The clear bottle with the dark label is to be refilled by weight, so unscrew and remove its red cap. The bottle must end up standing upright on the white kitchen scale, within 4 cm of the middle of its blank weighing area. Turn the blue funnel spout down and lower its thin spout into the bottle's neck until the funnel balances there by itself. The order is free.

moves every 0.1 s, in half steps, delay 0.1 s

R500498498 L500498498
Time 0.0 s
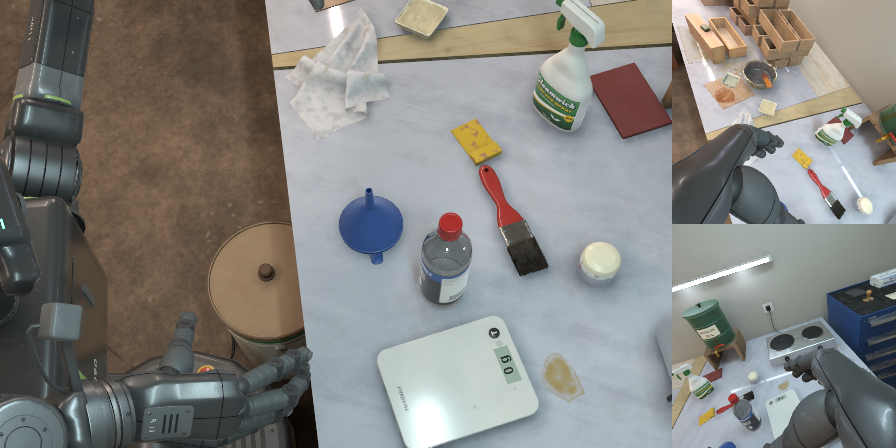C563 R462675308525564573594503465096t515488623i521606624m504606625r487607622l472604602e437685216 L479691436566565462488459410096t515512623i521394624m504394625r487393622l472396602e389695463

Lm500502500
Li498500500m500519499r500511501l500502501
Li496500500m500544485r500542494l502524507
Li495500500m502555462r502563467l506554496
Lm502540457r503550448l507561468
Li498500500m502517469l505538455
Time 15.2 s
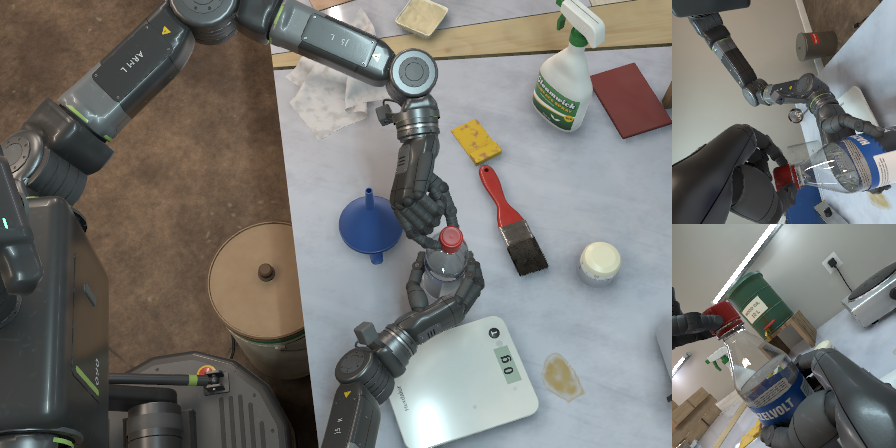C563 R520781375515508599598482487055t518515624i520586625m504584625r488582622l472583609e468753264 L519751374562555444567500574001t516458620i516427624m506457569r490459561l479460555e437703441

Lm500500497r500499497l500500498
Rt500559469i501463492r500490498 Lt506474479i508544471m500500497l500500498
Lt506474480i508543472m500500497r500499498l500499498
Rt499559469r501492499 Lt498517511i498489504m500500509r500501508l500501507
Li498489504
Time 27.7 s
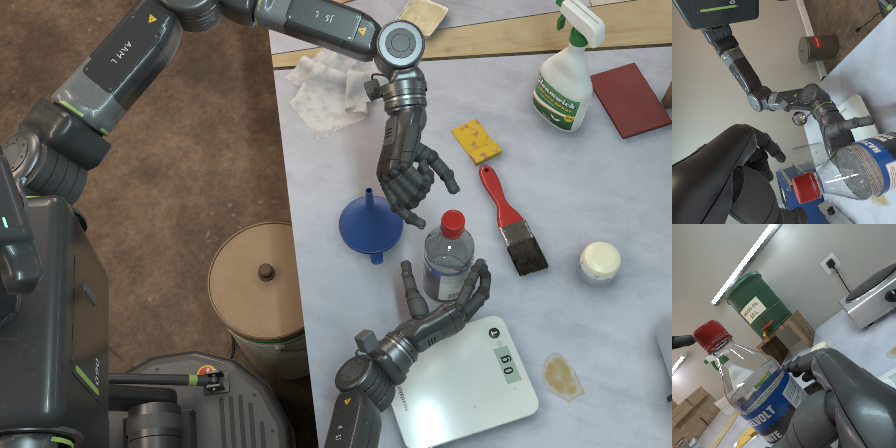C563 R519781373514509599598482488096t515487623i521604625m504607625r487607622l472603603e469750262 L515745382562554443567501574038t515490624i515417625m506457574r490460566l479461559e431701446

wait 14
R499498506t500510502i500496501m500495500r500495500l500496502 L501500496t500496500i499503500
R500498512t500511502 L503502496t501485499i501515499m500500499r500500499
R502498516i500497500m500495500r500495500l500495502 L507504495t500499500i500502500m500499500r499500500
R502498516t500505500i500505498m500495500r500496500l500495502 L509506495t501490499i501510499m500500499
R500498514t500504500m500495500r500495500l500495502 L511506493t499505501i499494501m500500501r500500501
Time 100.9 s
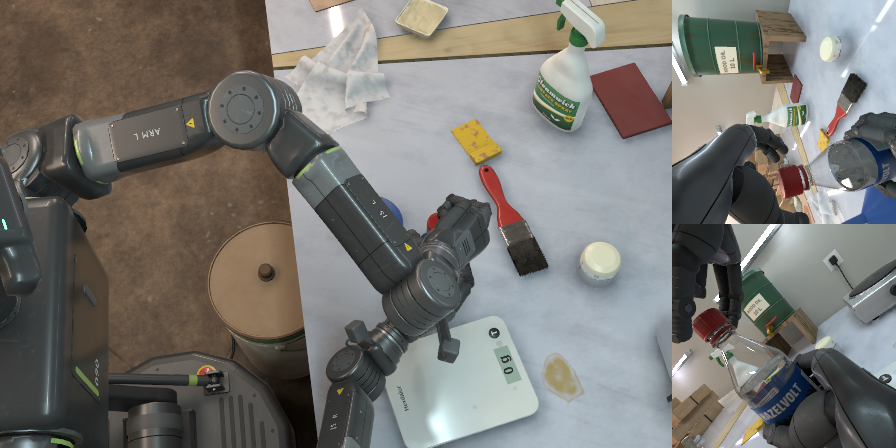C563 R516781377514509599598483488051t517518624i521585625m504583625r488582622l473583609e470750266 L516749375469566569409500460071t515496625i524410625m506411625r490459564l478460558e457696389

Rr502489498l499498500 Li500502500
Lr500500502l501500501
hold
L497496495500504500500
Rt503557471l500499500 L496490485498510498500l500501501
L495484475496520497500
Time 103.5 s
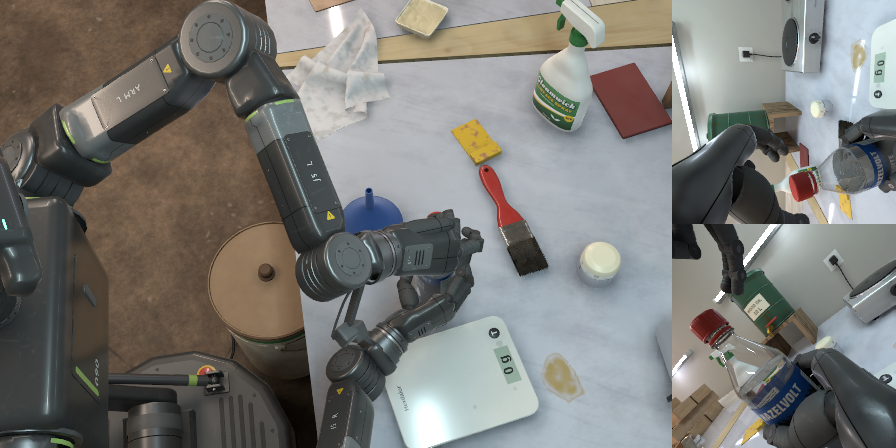C563 R516781377514509599598483488051t516518624i521585625m504583625r488582622l473583609e470750266 L514744369516567573402500522070t515496625i523410626m506412625r490459566l479461560e450685407

Lt500512499i494487499m499541469
Lt500514498i493487498m500537456
Lm501520462
hold
Lt500502500m501501493
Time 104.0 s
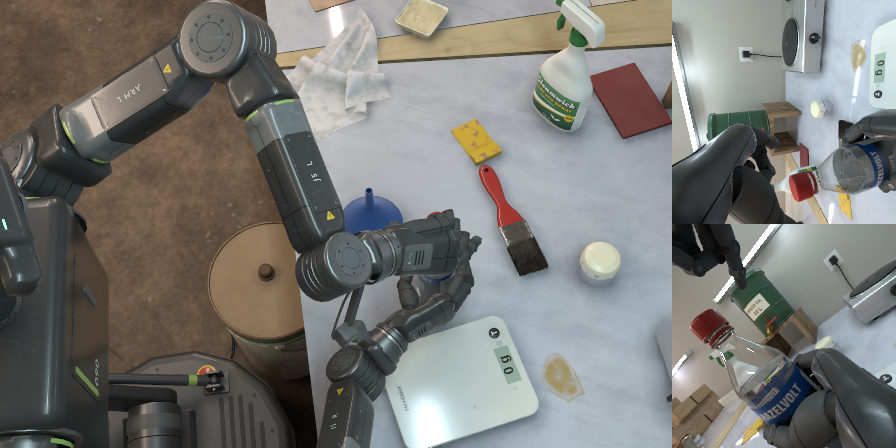C563 R516781377514509599598483488051t516518624i521585625m504583625r488582622l473583609e470750266 L514744369516567573402500522071t515511623i516394624m506456577r490459566l479461560e450685407

hold
Lm500500499
L496498499500502500500t500492502i500503501
L492498503500516500500t500488502i499508502
L485498508500538500500t500489501i499512502
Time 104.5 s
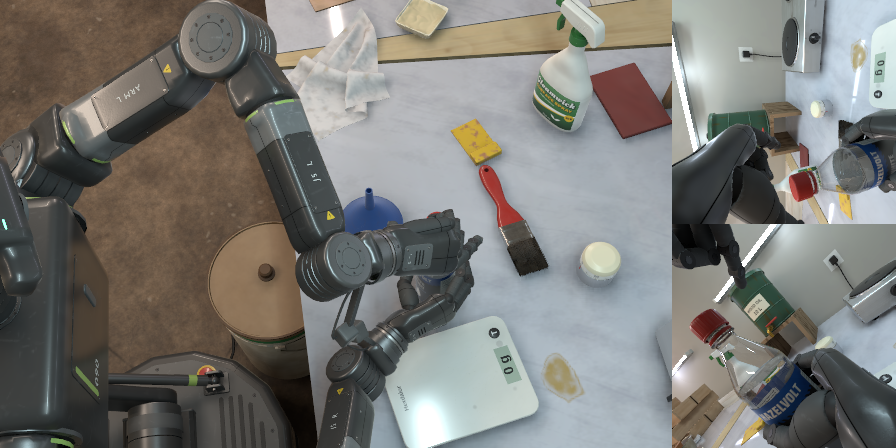C563 R516781377514509599598483488051t516518624i521585625m504583625r488582622l473583609e470750266 L514744369517567573403500523067t515508624i515396624m506456575r490459566l479461560e450685408

L478498515500568500500t500489500i500514501e453496605
L475500523500592500500t500491500i500511500e428504640
L483508534498604500500t500490500i500509500e412528655
L497520540498604502500t500499500i500499500e407544645
L509526538500594502500t501492500i501507500m500500499r500500499l500500499e419534606
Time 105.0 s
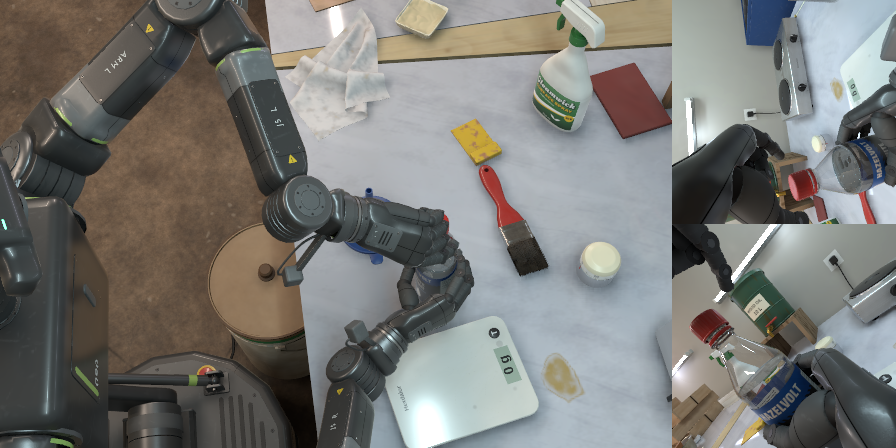C563 R516781377514509599598482488051t516518624i521585625m504583625r488582622l473583609e470750266 L512745373556567549435500576041t515491625i515414626m506456575r490459566l479461560e434688438

L514522528500582500500t500501500i500499500m500501500l501500500
L514514516498564500500t500498499i500502499
L511504508498546500500t500498499i500503499e483458490
L508498503498524498500t500497500i500503500e494464483
Lt500491500i500509500m500499499e499482490
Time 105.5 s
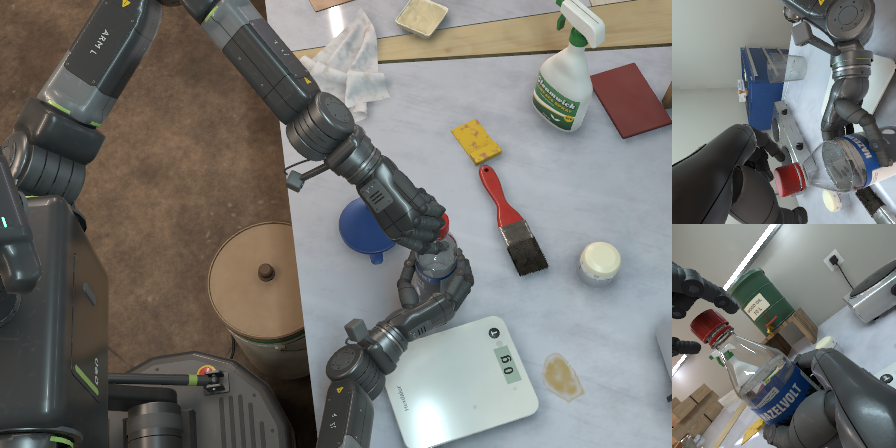C563 R516781377514509599598483488051t516518624i521585625m504583625r489582622l473583609e470750266 L515750376573567511485500599036t515488624i515418625m506457575r490459566l479461560e425684443

Lt501477496i502523496m500500497r500500498l500500498
Lt500497500i500504500m500499500r500501500l499500500
Lt499508501i499492501m500500501l500500501
Rt503557471m501481496r500490499l499499500 Lt499513501i499488501r500500501l500500501
Lt500507500i500494500
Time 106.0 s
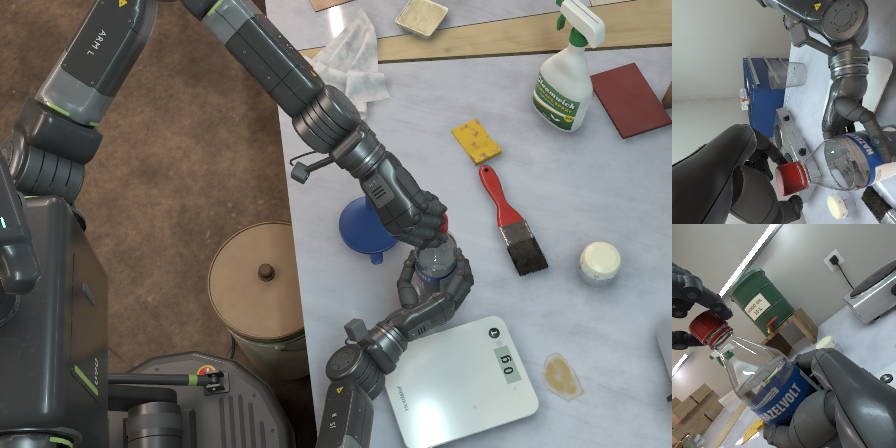C563 R516781377514509599598482488051t516518624i522585625m504583625r489582622l473583609e470750266 L515749377574567510486500599029t515483625i515422626m506456574r490460566l479461560e425684443

Lt500502500i500499500
Rt502553475i499469494m501483496l500500501 L496498499t500492500i500505500e500502502
Rt500547481i499473496m501485497r501491499 L492498501t500493500e497508508
Rt499544484i499475497m501486498r501492499l500498500 L490498501i500505500e495510509
Rt499542485i499477497m501487497l500499500 L492498501t500496500i500505500e495506507
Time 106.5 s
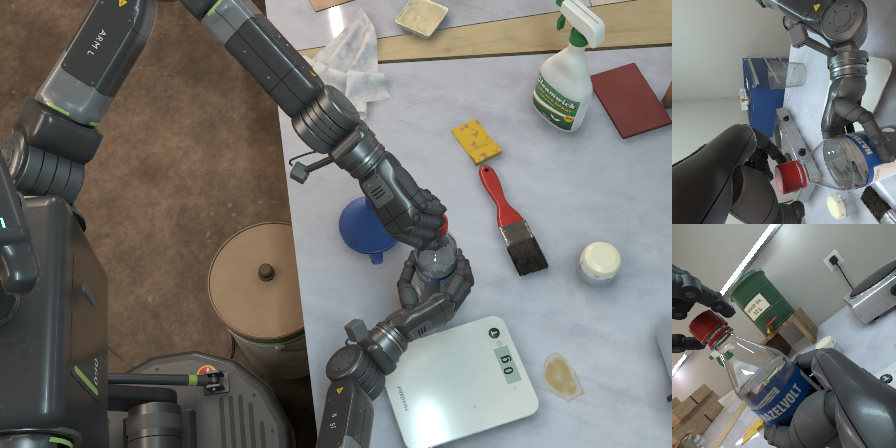C563 R516781377514509599598483488052t515517624i522585625m505583625r488583622l472584609e470749266 L515749377574567510486500599026t515481624i515423625m506456574r490460566l479461560e424685444

Rt499540487i499478498m501488498r500493499 L494498501i500505500e497504504
Rt499539487i499479498l500498500 Lt500497500i500505500e498500502
Rt500539488i499480498m500489498l500498500 Lt500496500i500506500
Rt500539488i499481498 Lt500496500i500501500
Rt500538488r500494500 Lt500496500i500499500
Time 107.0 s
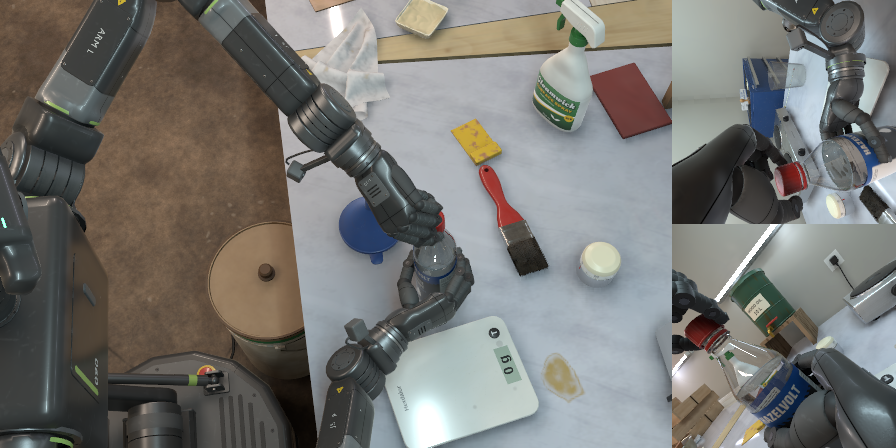C563 R516781377514509599598482488053t514516624i522585625m505583625r488583622l472584609e470750266 L514749377574567510486500599019t515477624i515429626m506457574r490460566l479461560e424685445

Lt500496499i500507499
Rt500538489 L497500495502496502500t502482495i503523494m500500498r500500498l500499498
R498500500500504500500 L497500494502482502500t503469488i505536486m500500497r500500497l501500497
R498500498500506500500 L499500494502462500500t504463484i507538482m500500497l501500497
R498502500500510500500t502538489i498483498m500490498 L501500494500442498500t504463484i505538482m500500497r500500497l501499497
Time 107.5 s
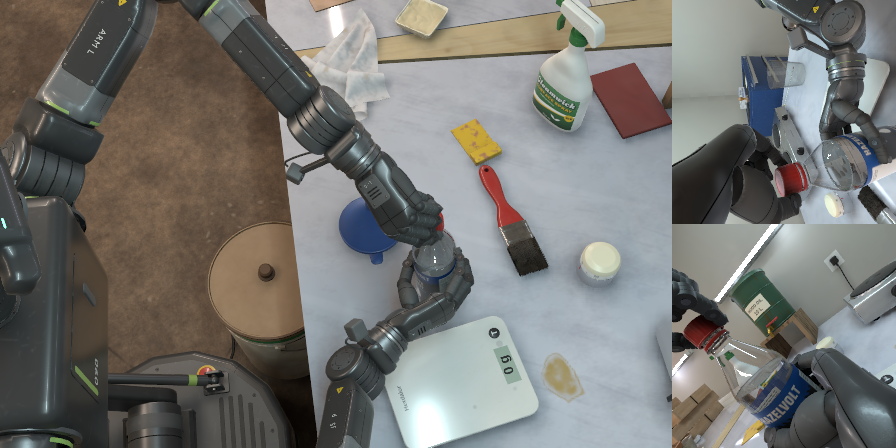C563 R515781377515509598598482487053t513516624i522584625m505583625r488583622l472584609e470750266 L514749377572568515480499598014t515474624i517433625m506456572r490460563l479461557e425691446

R498502500500512500500 L503498492500428498500m500500497r500500497l501500498
R498502498500514502500 L504496488500418498500i506536483m500500497r500500497l500500498
R498502498502514502500 L504496486500414498500m500500497r500500497l500500498
R498500498502514502500 L504496486500412498500e581484396
R496500499500514500500 L504496486500412500500m500500497r500499498l500499498e577482383
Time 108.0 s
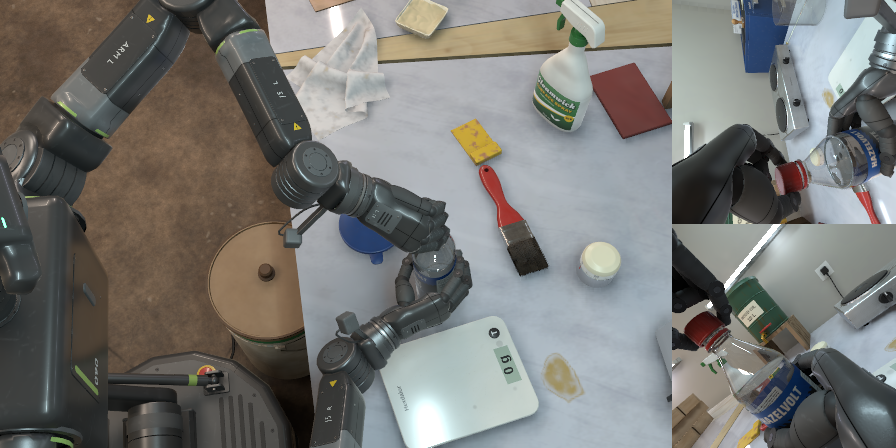C563 R516781377524509597596482478053t514516624i521585625m505584625r488583622l472584609e469752268 L514750377551567553428500569013t515472624i516433625m506456567r491460559l479460554e440695434

R496500499500514500500 L506496489502410500500e572488375
R496502499500516500500t503537489l501498500 L505496491502412500500e560492375
R496500499500516502500 L507496493502412500500m500499498r499499498l500499499e549496376
R496500501500516502500 L509496495502412500500
R496500501500514500500 L509494495502412500500
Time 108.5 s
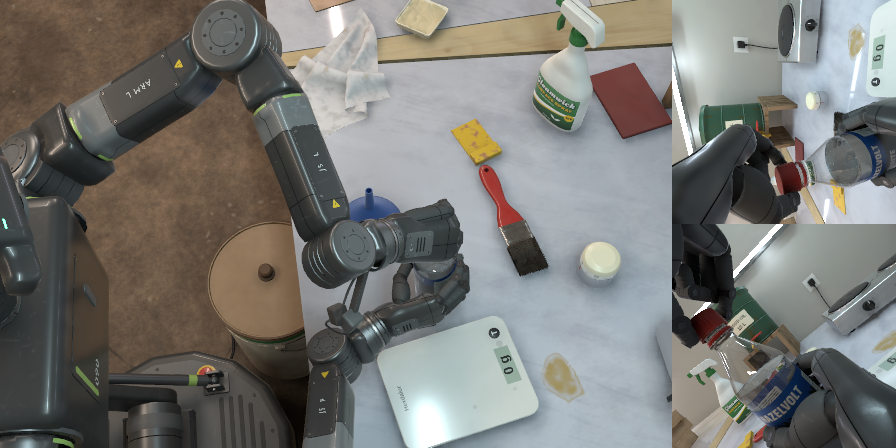C563 R516781377535509593593482467053t516516624i521585625m505584625r488583622l472584609e469754271 L514750376503567574400500505013t515472624i516433625m506456564r490459557l478459552e454693406

R496500501500514500500i500481498l500500501 L508494497502412498500r500498499
R496498501500514500500 L508492499502414498500
R496498501500514500500t499536489r500494499l500499500 L508494503502420500500e517542389
R494496503498512498500 L506494503500428500500t507465484i506534484e505530388
R491498507498508498500t494533490i501478499m501488498l500499500 L506494501500442500500t506478490i503519491e498526383
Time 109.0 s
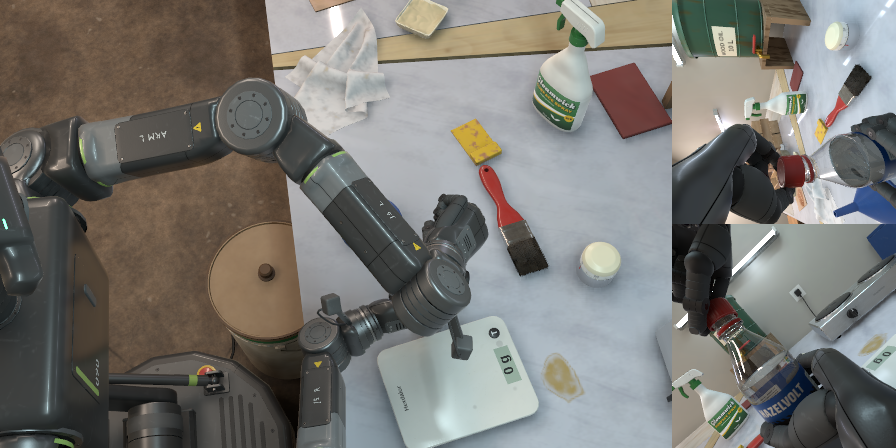C563 R517782376546509588588483455053t520519624i519588624m504585625r487583622l473583609e468756274 L515749376451566557424499435000t514458619i518449620m506455563r490457556l478459551e459702381

R491498507498506498500 L506490501500456498500e490530396
R491496505498504498500t492533490r501494499l500499500 L504486499500472498500t507476489i504519491e491536416
L502488498500486498500t507475487i504521489e493530449
Rt490533489i502476498l500498500 Lt507474487i504522488e495520475
Rt489533489r501494499l500501500 Li505523488
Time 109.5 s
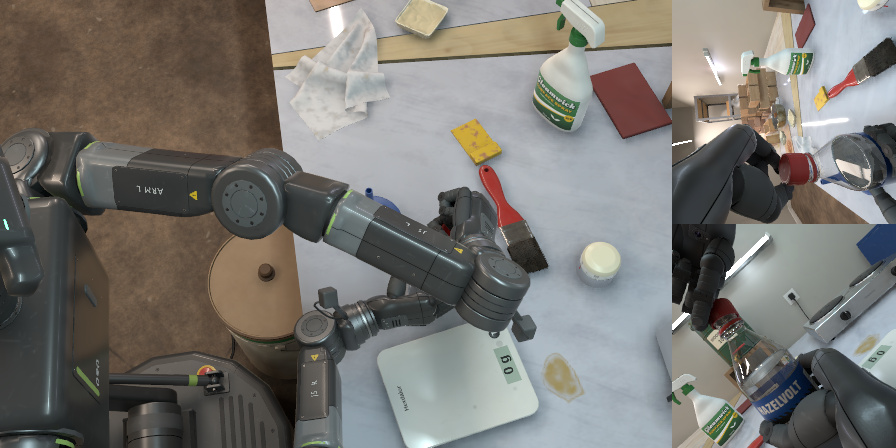C563 R516782376549509587587484453053t521519624i519588625m504585625r487582622l472581609e468757275 L515747375440567544442500419000t514457620i517449622m506455563r490457556l478459551e458708365

Lt508474486
Lt507476488i504522488
Rt488533489l500499500 Lt504489496i502510495
Lt500501500i500500499
Lt500501500i499499500
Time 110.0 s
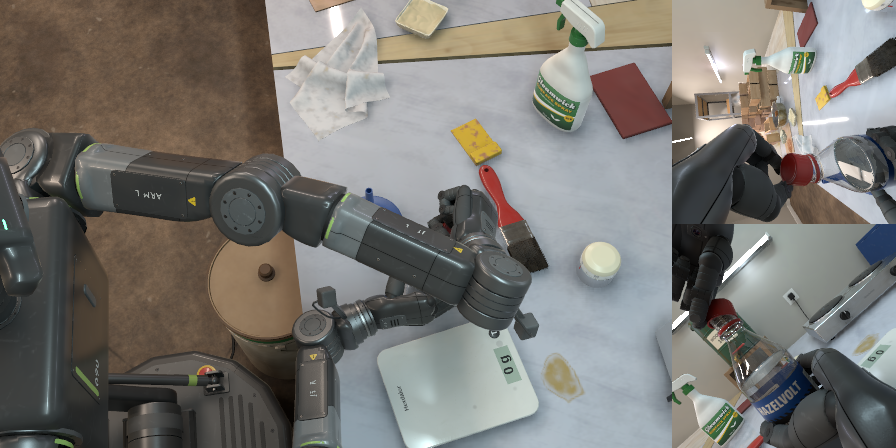C563 R516782376549509587587485452052t520519624i519588624m504584625r487582621l472582609e467757275 L515747375440567544442500419000t513458621i517448622m506455563r490457556l478459551e458708365

Lt501502500i500499500
Lt501502500i500499500
Lt501503500i500497500
Lt500513502i499486501m500500502r500502504l500501502
Rt488533489i503477499m501488498r502494500l500501500 Lt501520503i499475502m500501507l500502505
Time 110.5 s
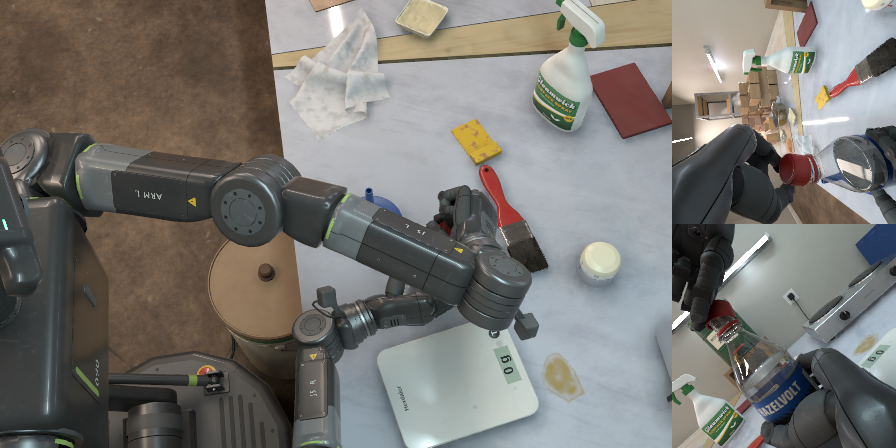C563 R516781376549509587587484452052t519518624i519587624m504584625r487582621l472582609e467757276 L515747375440567544442500419001t514464621i516440623m506455564r490457557l478459552e458708365

Lt501527503i499468501m500501505r500502507l500501504
Rt491535489i502480499l500499500 Lt503524501i500475500m500500506r500500504
Lt501513500i500494500m500500505r500500504l501500502
Rt494537488i501483498m500490498r500494499l500497500 Lt500502500i500505500m500500505
Lr500500502l500500502
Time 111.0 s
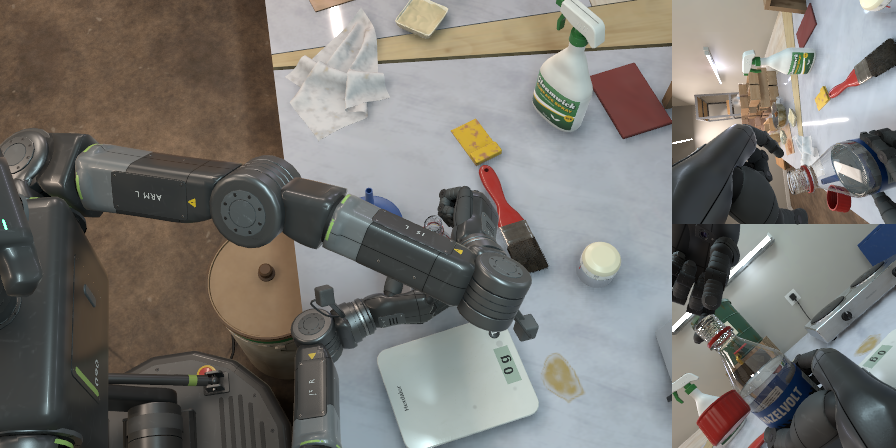C563 R516781377549509587587483453053t513516624i522584625m505583625r489583622l473583609e467757276 L515747375440567544441500419043t515493624i515413625m506456573r490459564l479460557e458708365

Rt496537489l500498501 Lt500497500r500500502l500500502
hold
Lr500501501
Ll500501501
Rt498537489i500484499
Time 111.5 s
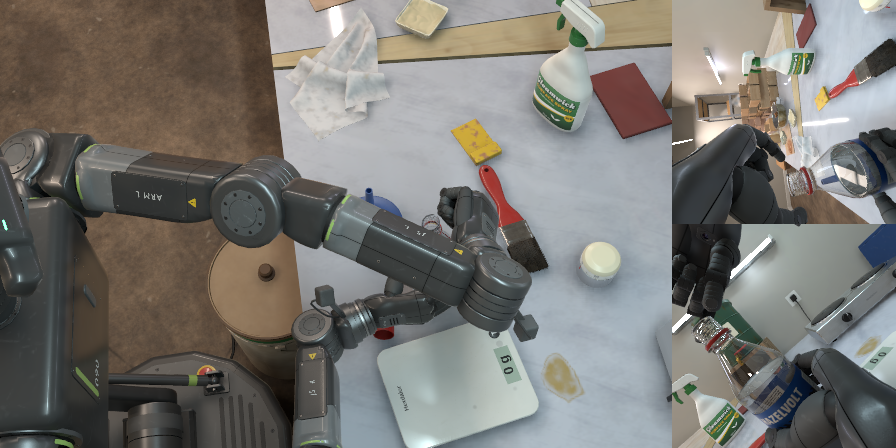C563 R516781377549509587586483453052t512516624i523584625m505583625r489583621l473585609e467757276 L515747375440567544441500419038t515489624i515416625m506456574r490460566l478461559e458708365

hold
Rt500537489r500494500
Ll501500500
hold
Rt501536489
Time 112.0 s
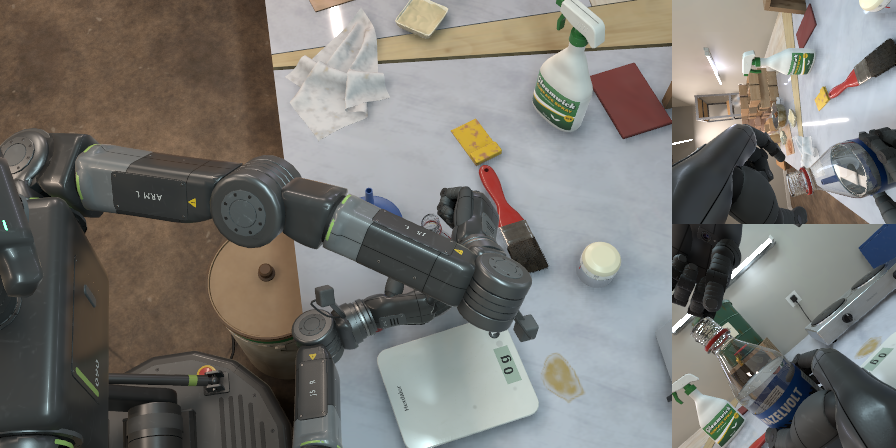C563 R516781376549509587586482453053t512516624i523584625m505583625r489584622l473585609e468757276 L515747375440567544441500419038t515489624i515416625m506456574r490460566l479461560e458708365

hold
L498500500500504500500
R498500500498500498500t502536489m499490498 L499500496500510500500
R498498500497500495500 L499500492500516500500
R498498500497500494500 L497500490498522500500e502468531
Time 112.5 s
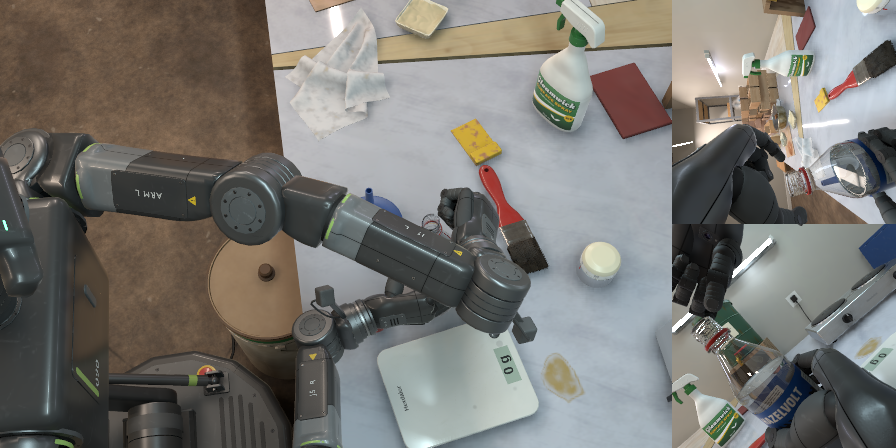C563 R516781376549509587586481453053t513517624i523585625m505584625r489583622l473585609e468757276 L516748374442567547438500422038t515489624i515416625m506456574r490460566l479461560e458705367

R500500498497500494500 L498500488498524500500e501474536
R500502498495500493500t502536489i499483498 L498500486498526500500e504482533
R500504498495500493500 L500502488500520500500e503496521
R500504500 L501498492500514500500e502498512
L499502496500508500500e503504508
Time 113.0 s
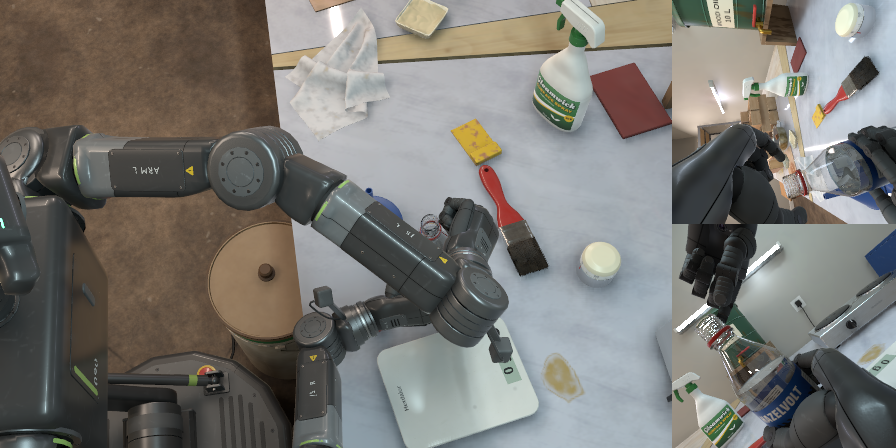C563 R516781376550509586585475454053t516517624i522585625m504584625r489583622l473584609e467757276 L516748371451567556424500435038t515489624i515416625m506456574r490460566l479461560e458701373

hold
hold
hold
hold
R498502500500500500500 L502470498t500496500i500505500
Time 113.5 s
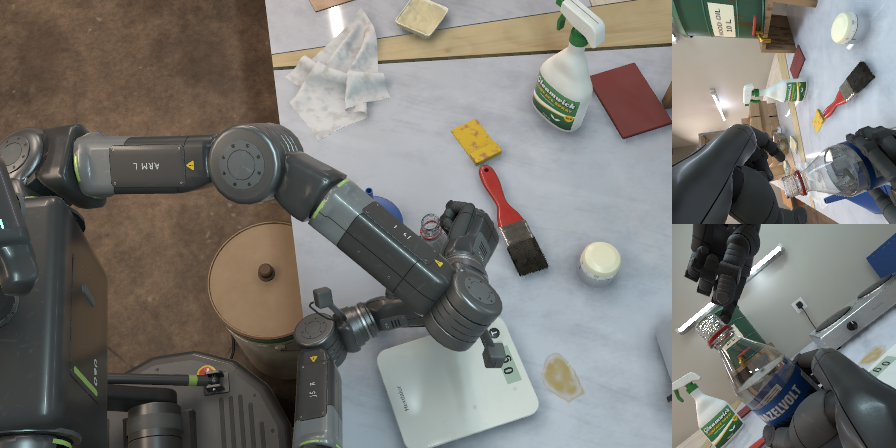C563 R516781376550509586585475454052t516517624i522585625m504584625r489583622l473584609e467756276 L517748371453567557423500436038t515489624i515416625m506456574r490460566l479461560e458701374

L500444498502504500500t500495500i500506500e498490500
L489434505504516499500t500500501i500501500e497472538
L474448515510532497500t500491500i500509500m500500499r500500499l500500499e495460578
L462458525513544496500t499500500i500501500m499500500r500499500l500499500e485440597
R497502504 L453472530515554496500t501484497i501516498m500500498r500500498l500500499e471424591
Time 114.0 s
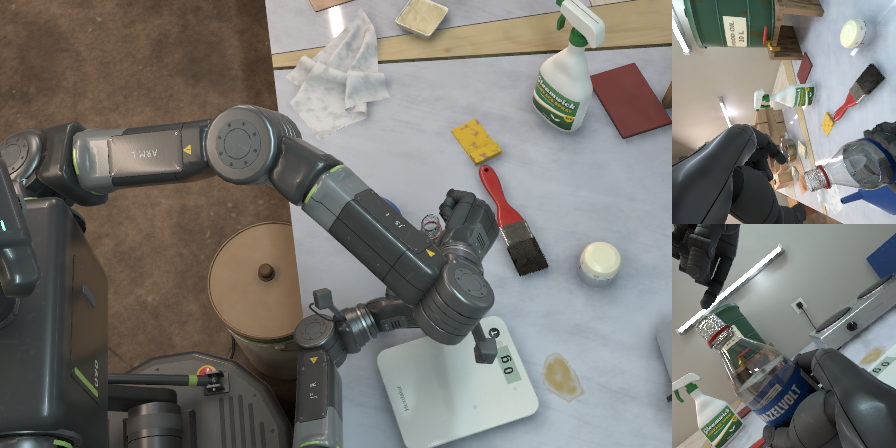C563 R516781376550509586585474454052t516517624i522586625m504584625r489583622l473584609e467756276 L515737372462564566415503447028t515483625i515424625m506456574r490460566l479461559e457693385

L447484535517558496500t500502500i500497500m500500501r500500501l500500501e458416587
L440498538519562497500
R498498500 L438508540521566497500i499492501m500500501r500500501
R498482500502500502500 L438524540521566497500
R498464500504500503500 L442540542521566497500
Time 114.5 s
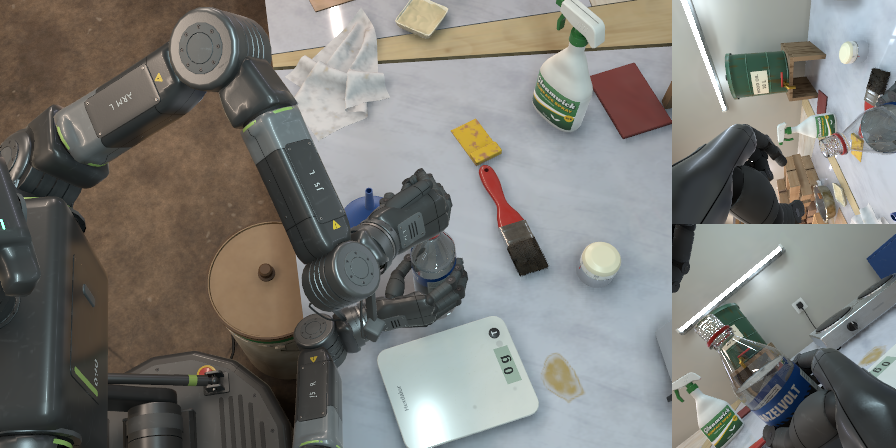C563 R516781376550509586585474454052t516517624i522585625m504584625r489583622l473584609e468756276 L504735382503553584401511496029t515484624i515422625m506456574r490460566l479461560e446678407

R500446500506500503500 L446560543521568497500
R501438492506500503500t503536490m500490499r500494499l502498500e517458490 L450576544521568497500e471530597
R501444476505502505500e523446483 L450590542520568499500e477568610
R502456458505504505500e522440473 L450602542521568497500e468602627
R505476434505504505500e518442460 L444608539521566497500e447622638
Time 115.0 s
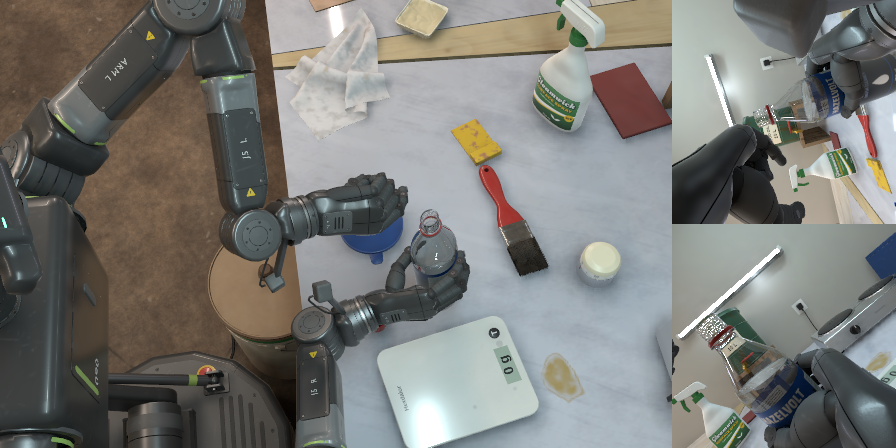C563 R517771374550508586585479452052t514517624i522585625m504583625r488583622l473584609e471747272 L494751392550539577414510551030t515484624i515422625m506456574r490460566l479461560e439688432

R507488416506506503500t504537489r500494499e511444449 L438604538519564495500e416628640
R509496404506506503500e503460438 L435596533517558496500e387626632
R505498408504506503500e495478435 L440586528515550496500e368616611
R506498412504506503500 L455580522513538496500e384598579
R505498422504506503500 L473568519508526497500e413572547
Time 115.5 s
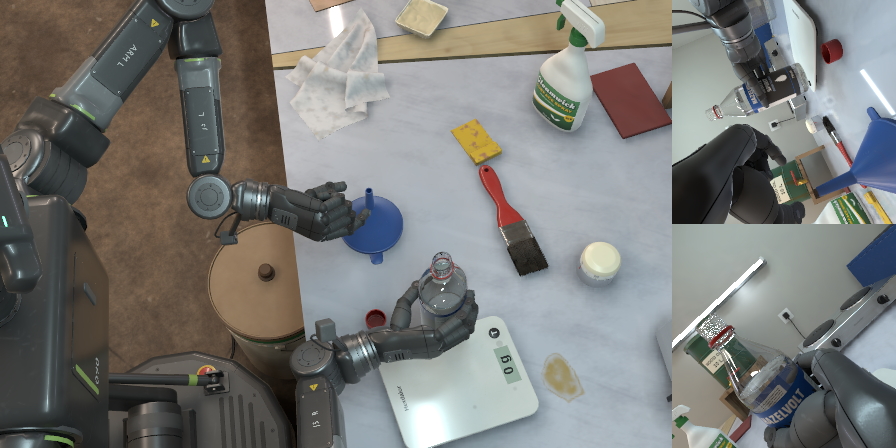C563 R518769354554506584584484448052t514516624i522585625m504583625r488583622l473584609e472739257 L481775399582528550447502585030t515484624i515422625m506457574r490460566l479461560e414717460

R507498432 L494556513504514499500e451554521
R506500440502504500500t505537489i499482499l500497500 L503542508e474540511
R505498448502504500500 L505524505502502498500
R502502456502504502500
R500506468
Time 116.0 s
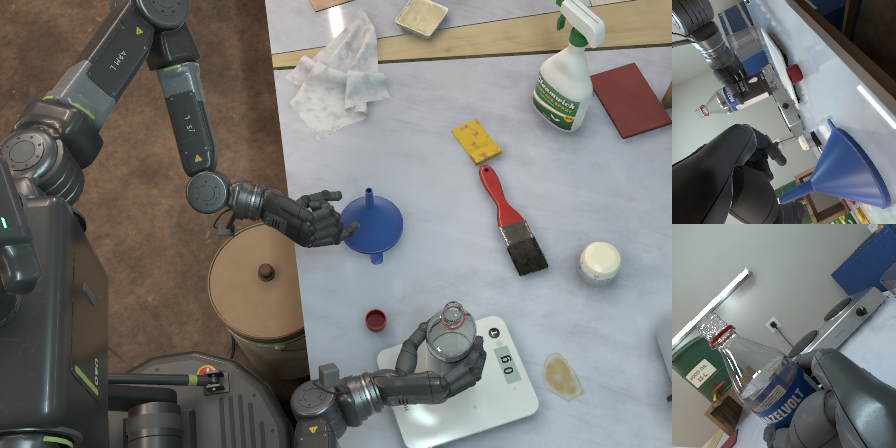C563 R520770339557505582582486444052t515516624i521585625m503583625r487582621l472583609e469737247 L480786401586526543455500589030t515484624i515422625m506457574r490460566l479461560e408725462

R499514478500502500500
R500518488
R499520494
R498514498
R498512500
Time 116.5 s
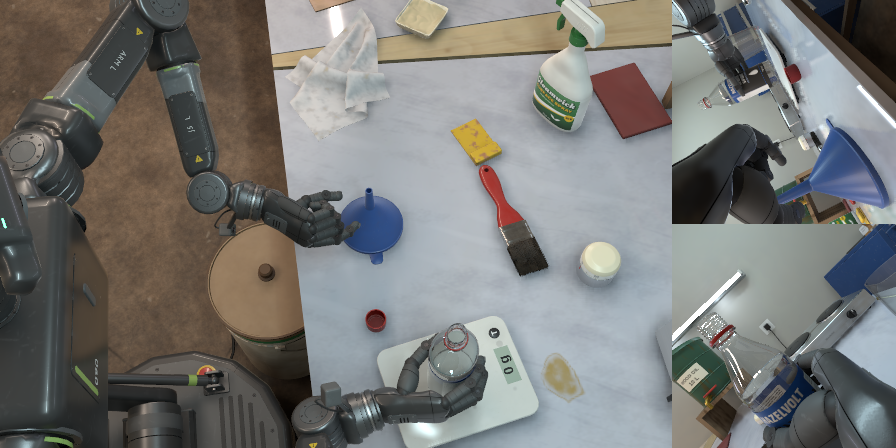C563 R520775336558505582581487443052t515516624i521585625m503583625r487582621l472583609e468740245 L480786402586525544455500589030t515484624i515422625m506457574r490460566l479461560e408725462

R498508498
R498508498
hold
R498500500
R496498499
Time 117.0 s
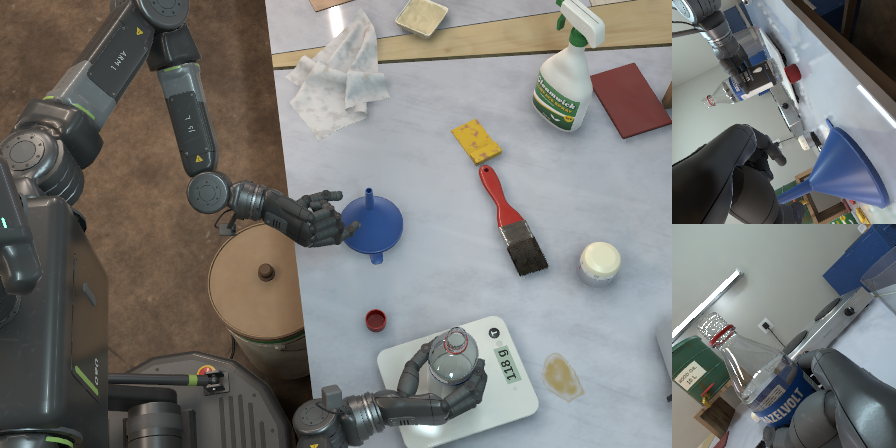C563 R521776336558505581581487443052t515516624i521585625m503583625r487582621l472583609e468741246 L480786401586525544455500589030t515484624i515422625m506457574r490460566l479461560e408725462

hold
hold
hold
L498498498
L499496496
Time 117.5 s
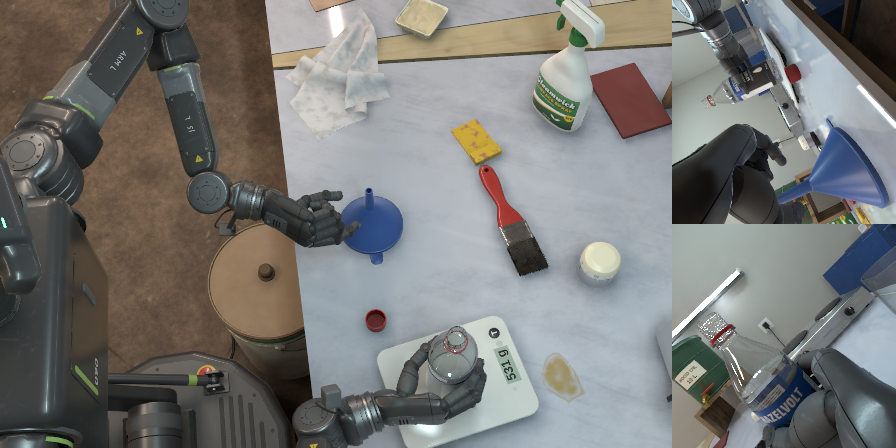C563 R520777336558505581581487443052t516516624i521585625m503583625r487582621l473583609e468741246 L480786401586525544455500589030t515484624i515422625m506457574r490460566l479461560e408725462

hold
L499496496
hold
Rr501494500l499498500
Rt503535490i500483499 Lt500498500
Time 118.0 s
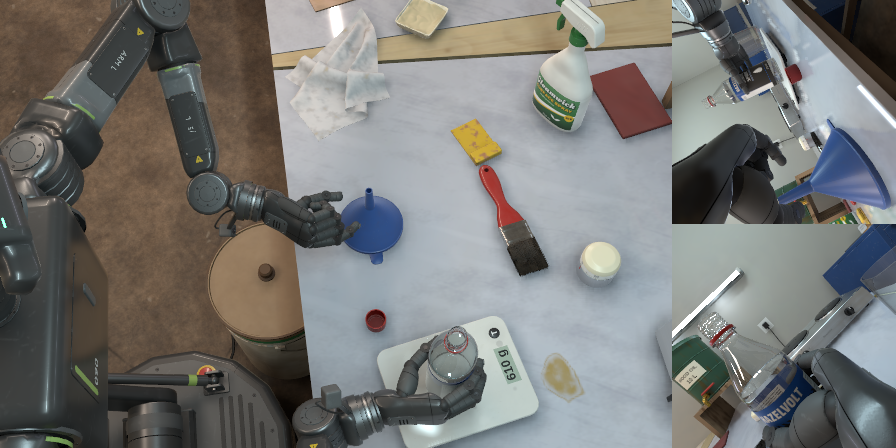C563 R520777336558505581581487443052t516516624i521585625m503583625r487582621l473583609e468741246 L480786401586525544455500589030t515484624i515422625m506457574r490460566l479461560e408725462

R498498498502500500500t501518497i500492500m500496500r500497500l500499500 L509502505t500494500i500505500
Rt499500500i500500501m500501500r500500499l501500500 L526506514e492508503
Rt500499500i500501500r500501500l501502500 L538508519t500495500i500505500e489510505
Rt500499500i500501500m500502500r500502500 L539510522t500496500i500505500e485518504
Ri500502500m500502500r500503500l500503500 L532508517498500500500t500496500i500505500e490516503
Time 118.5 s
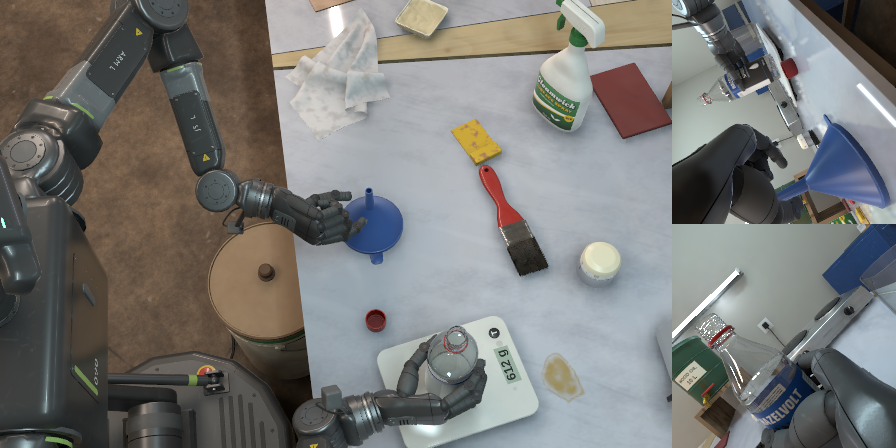C563 R520777336558504582581487443058t516512625i521587625m503584625r487583622l473584609e468741246 L485787404586525544455500589021t515478625i515427625m506457574r490460566l479461560e407727463

Rt500499500i500503500m500503500r500504500 L521504511t500496500i500505500e492514501
Rt500490499i500508500m500508500r500508500l500506500 L510500503t500496500i500505500
R498498498t500483499i500514499m500513500r500513500l500508498 Lt500495500i500505500
Rt500479498i500518497m501516499r500513500l500510496 L500496498t500495500i500505500
Rt500484498i500510498m501513499r500513500l500510495 Lt500495500i500505500
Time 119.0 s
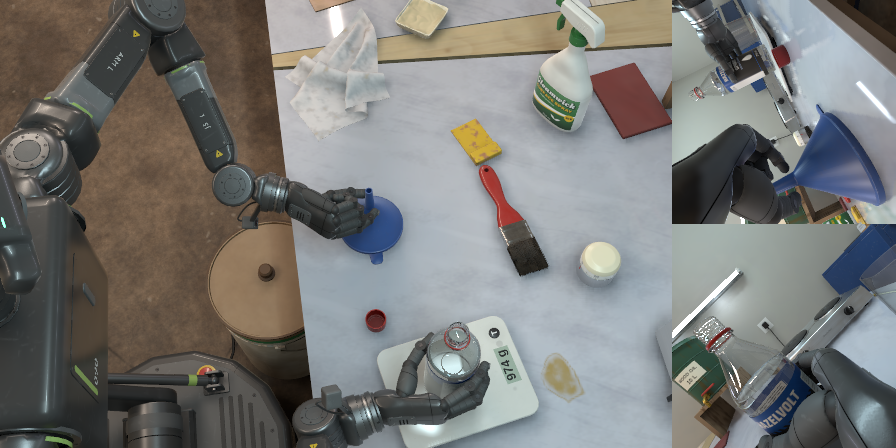C563 R520777336558504581581487443084t516499624i521600625m503596626r487596622l473592608e468741246 L489788406586526543455500589011t515472625i515435625m506457574r490460566l479461560e406729463

Ri500503500r500509500 Lt500495500i501505500
Rt499498500m500503500 Lt500495500i501505500
R491488489l499506497 Lt500498499i500502499
R481470475 Lt501489496i502511496m500500498r500500498l500500498
R467454461500504500500 L498484498t502481492i503519492m500500497r500500497
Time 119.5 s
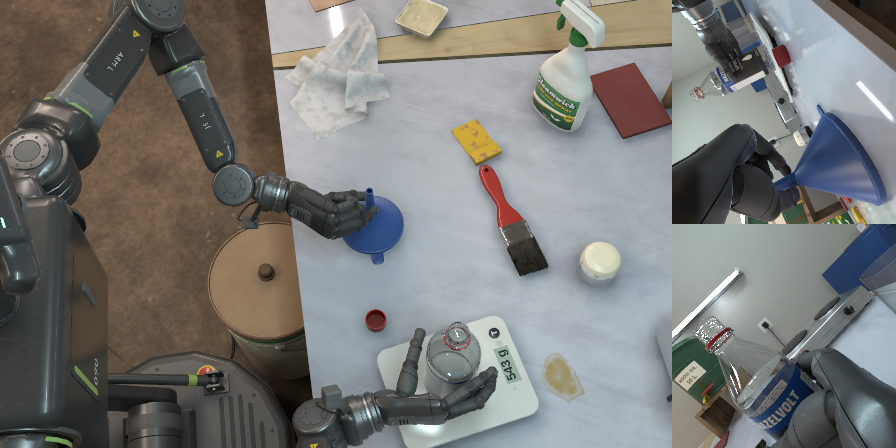C563 R519775334558504581581487443096t515488623i521606624m504607625r487607622l473603603e467740244 L490788406586526543455501589005t515468624i516439625m506456574r490460566l479461560e406729463

R456448456500508500500l499502499 L498462498500500502500t502476491i504523491m500500497r500500497l501500497e475494509
R443450458500514500500 L501438496492500503500m500500497r500500497l501499497e458490514
R432454462500524500500 L501426492481500507500t502478492m500500497r500500497
R429462472500528500500 L504416486462502513500t505479492i499523490m500500497r500500497l500500498
R436468479500528500500e509516523 L509406479443502518500t508479492m500500497r500500497l500500498
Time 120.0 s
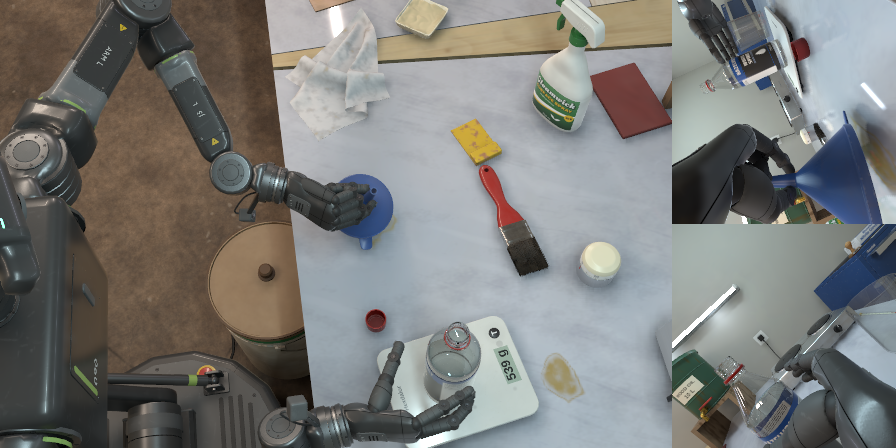C563 R508765325567505574574487434096t515488623i521606624m504607625r487607622l472604602e465738238 L490778405585532541455506589002t512465623i522441626m506456569r490460561l479460556e398725465

R446474482500524498500 L514402470430502523500
R456478484500520498500 L517408462424500526500t508478492m500500497r500499497l500499498
R469486488500514500500 L520418456423502528500
L522426455422502528500t506477491m500500497l500499498
L525430451424502526500i501522490m500499498r499499499
